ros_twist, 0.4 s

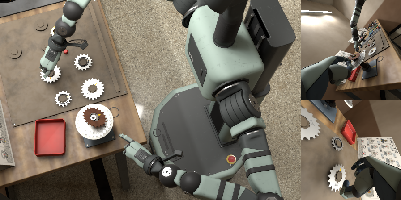R 597 -218 910, 22 -20 -96, 68 73 0, 22, tips 13 16 90, 14 63 91, 5 37 63, -8 34 55. L 419 182 980, 26 -39 -88, -49 73 -47, 0, tips 27 -65 79, 24 -92 102, 4 -34 54, -8 -32 49. Base. Camera 509 588 2453, -13 -35 -93, -95 32 1

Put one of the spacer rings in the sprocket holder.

right_twist: {linear: {x: 0.003, y: -0.003, z: -0.037}, angular: {x: 0.00, y: 0.01, z: -0.12}}
right_gripper: {position: 0.021}
right_thumb: {thumb_x: 0.000, thumb_y: 0.000, thumb_z: 0.000}
right_index: {index_x: 0.000, index_y: 0.000, index_z: 0.000}
right_middle: {middle_x: 0.000, middle_y: 0.000, middle_z: 0.000}
right_ring: {ring_x: 0.000, ring_y: 0.000, ring_z: 0.000}
left_twist: {linear: {x: 0.000, y: 0.000, z: 0.000}, angular: {x: 0.00, y: 0.00, z: 0.00}}
left_gripper: {position: 0.000}
left_thumb: {thumb_x: 0.000, thumb_y: 0.000, thumb_z: 0.000}
left_index: {index_x: 0.000, index_y: 0.000, index_z: 0.000}
left_middle: {middle_x: 0.000, middle_y: 0.000, middle_z: 0.000}
left_ring: {ring_x: 0.000, ring_y: 0.000, ring_z: 0.000}
cmd_vel: {linear: {x: 0.000, y: 0.000}, angular: {z: 0.000}}
